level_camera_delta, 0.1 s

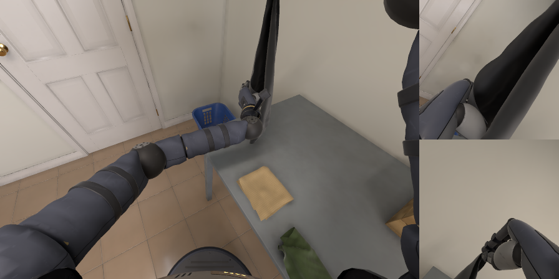R 160 55 553, 54 75 37, 62 -66 42, 0, tips 14 40 125, 20 50 126, 4 49 126, -13 47 122, -28 49 109. L 199 362 560, 72 14 68, 67 12 -73, 59, tips 15 -10 125, 21 -84 125, 4 -84 125, -13 -84 122, -28 -86 109. Base. Head 0 50. Camera 603, 0 77 64, 100 0 0

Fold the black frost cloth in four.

R500500500500500500501t503519493i499489495m500495497r500500500l500501500 L501501498500500500484t500487499i500507500m500504500r500505500l501505500 B500500500
